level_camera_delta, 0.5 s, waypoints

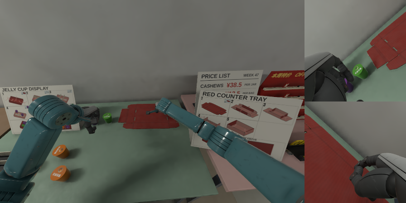R 44 532 501, 0 100 8, -2 -8 100, 0, tips 33 78 94, 29 110 121, 5 40 64. L -257 384 294, 0 100 1, 14 1 -99, 25, tips 16 -19 106, 16 -74 107, 6 -43 74. Base. Camera 1387, 0 64 77, 100 0 0

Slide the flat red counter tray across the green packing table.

R500526500501500500500t501501500i500500500m500500500 L500500500500500500502t500502500i500498500m500500500 B500500500
